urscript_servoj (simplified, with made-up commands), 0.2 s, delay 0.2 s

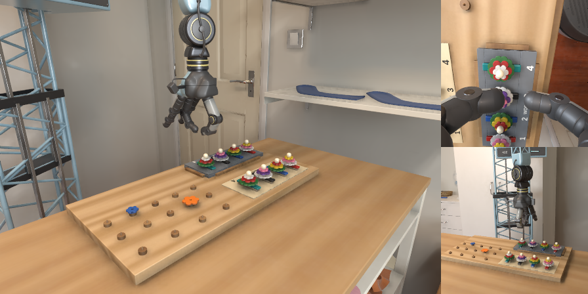R joints 1 63 2 114 -37 4 -115, 589 11 136, 0 0 -100, -89 46 0, 20, tips 0 -23 158, 30 122 159, 0 21 160, -30 123 159. Torso joints 881. Camera 895 -757 373, -28 90 -32, 95 30 -1
servoj([0.0185, 1.0949, 0.0432, 1.9967, -0.6521, 0.0657, -2.0077])
rq_move(221)
set_thumb([0.000, -0.023, 0.158])
set_index([0.030, 0.122, 0.159])
set_middle([0.000, 0.021, 0.160])
set_ring([-0.030, 0.123, 0.159])
set_torso([0.881])

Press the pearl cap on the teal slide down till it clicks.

servoj([0.0386, 1.0294, 0.0668, 2.0387, -0.6581, 0.0960, -2.0083])
rq_move(178)
set_thumb([0.000, -0.037, 0.158])
set_index([0.030, 0.125, 0.157])
set_middle([0.000, 0.035, 0.160])
set_ring([-0.030, 0.125, 0.156])
